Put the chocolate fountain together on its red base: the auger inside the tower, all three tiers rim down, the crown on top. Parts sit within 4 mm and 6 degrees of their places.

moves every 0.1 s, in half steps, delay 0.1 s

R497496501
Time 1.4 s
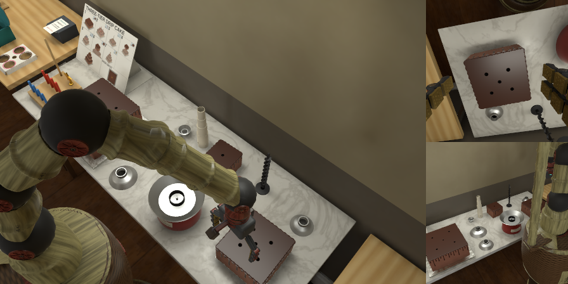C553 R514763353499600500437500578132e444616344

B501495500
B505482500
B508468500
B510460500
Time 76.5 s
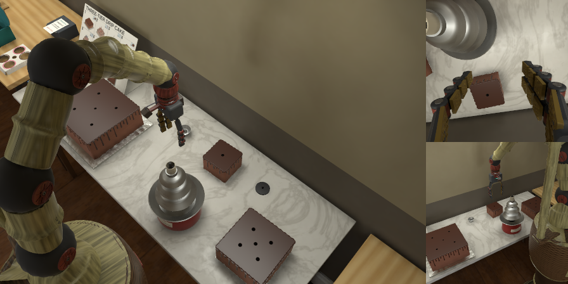C553 R464759452500600499437501578081e431621383

R499564584
R500566582
R500566580
R500568578
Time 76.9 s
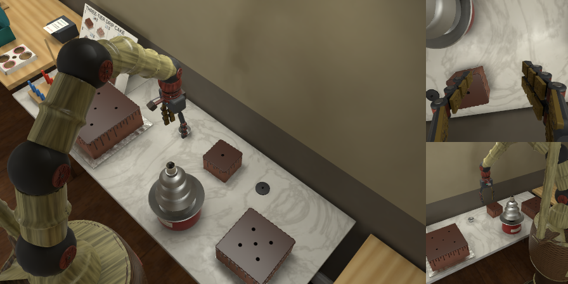C553 R464772469500600499437501578081e433632396

R500570576
R501574574
R501574574
R499576571
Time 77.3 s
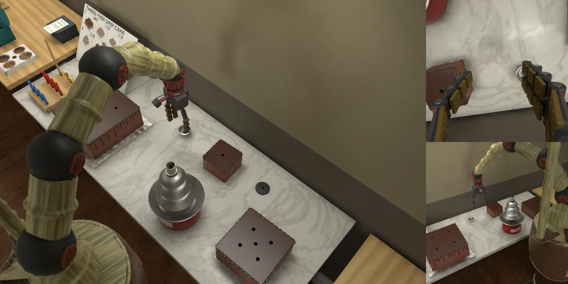C553 R464790488500600499437501578081e436655414

R500580569
R501582565
R501582561
R500576554
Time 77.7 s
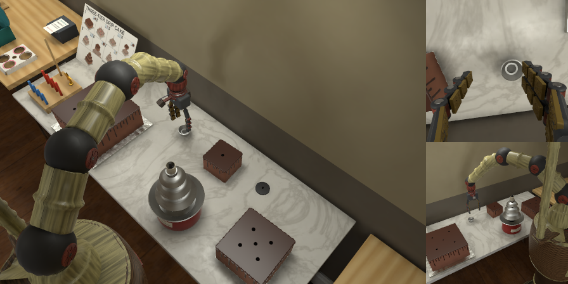C553 R464808504499600499437501578081e437678425

R500564540
R501542525
R500516509
hold
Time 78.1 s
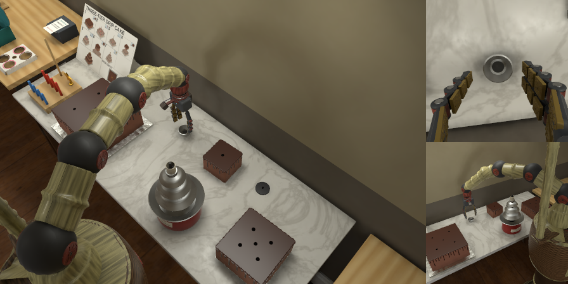C553 R464821512500600499437500578081e437692428

hold
hold
hold
hold
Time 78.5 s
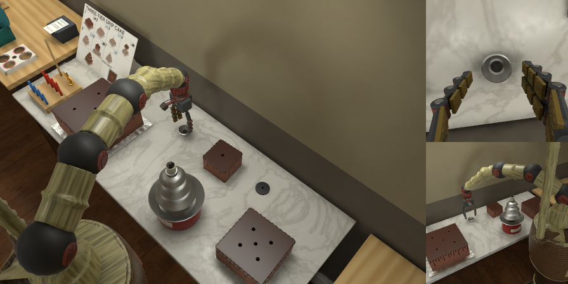C553 R464821512500600500437500578081e437691428

R503496499
hold
hold
hold
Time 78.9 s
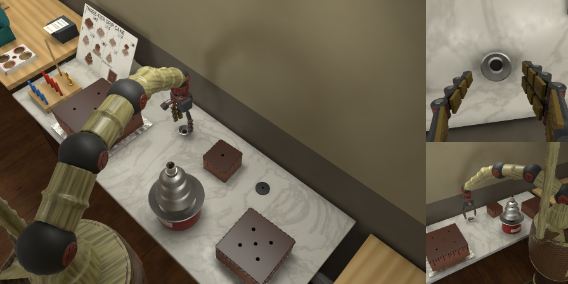C553 R464821513500600500437500578081e437692428

R498518495
R498538495
R498546495
R501532498
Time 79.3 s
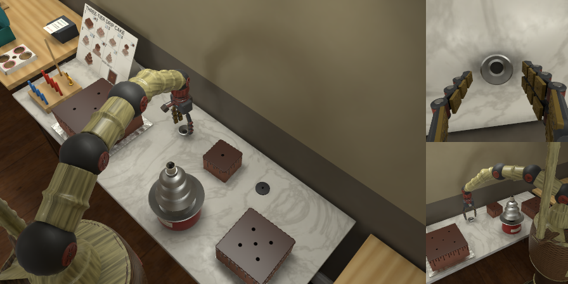C553 R464827512500600500437500578081e437698429

R500514496
R500500496
R499492497
R498496495500500500465
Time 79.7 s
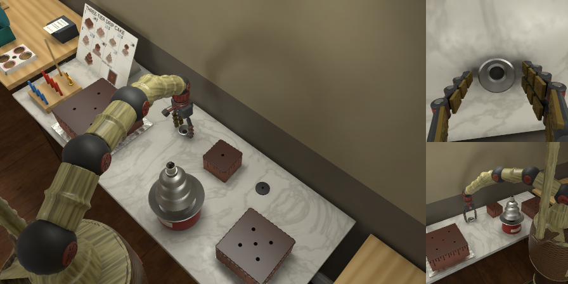C553 R464831512500600500437500578081e438700429

hold
R499496497
hold
hold
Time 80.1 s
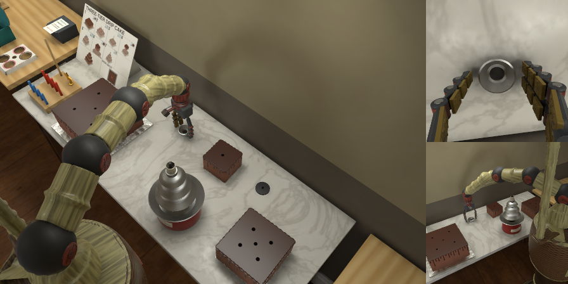C553 R464831512500600500437500578078e438700429

hold
hold
hold
hold
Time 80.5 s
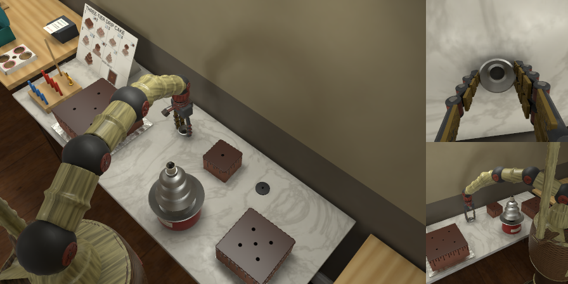C553 R464831512500600500437500578055e438700429

hold
hold
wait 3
R498494495
hold
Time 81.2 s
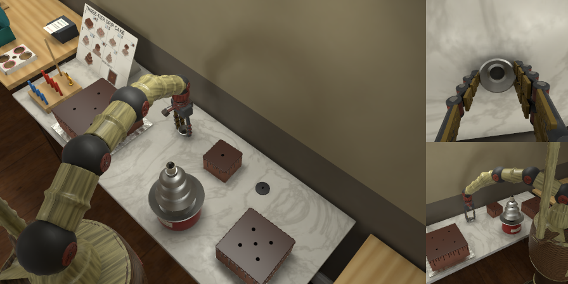C553 R464831512500600500437500578055e437700429

hold
hold
hold
R500470496
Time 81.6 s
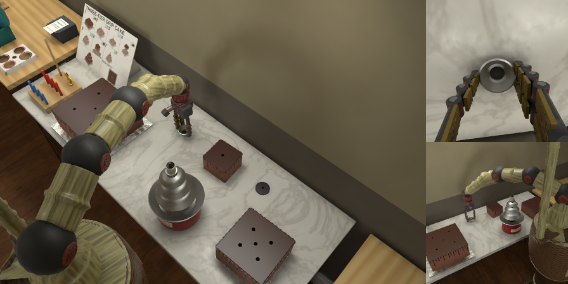C553 R464831512500600500437500578055e437699429

R499440493
R499408488
R498396477
R501388471
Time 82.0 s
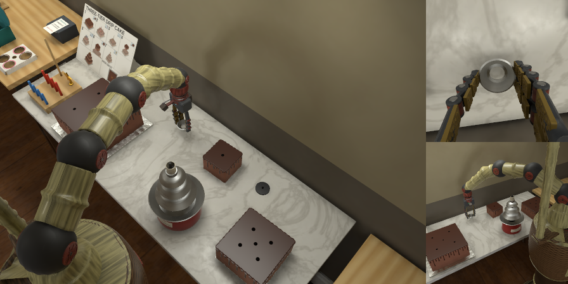C553 R464814510500600501437499578055e437683426

R499392462
R501396453
R500400446
R499402439
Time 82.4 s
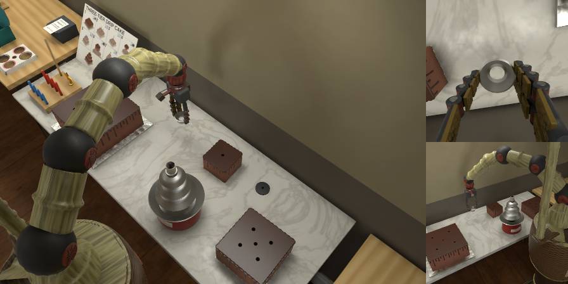C553 R464792501500600501437499578055e436661418

R498404432
R500410427
R500414422
R500420420
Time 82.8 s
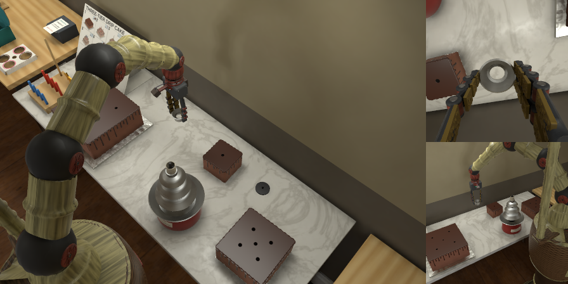C553 R464774486500600501437499578055e434641405

R499422417
R499426411
R501430407
R500436404
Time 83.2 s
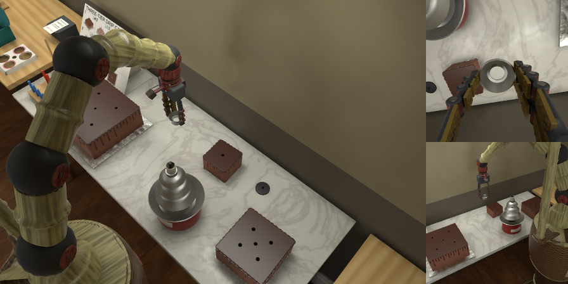C553 R464758468500600501437499578055e431625389

R499440402
R498444399
R499450397
R501458394
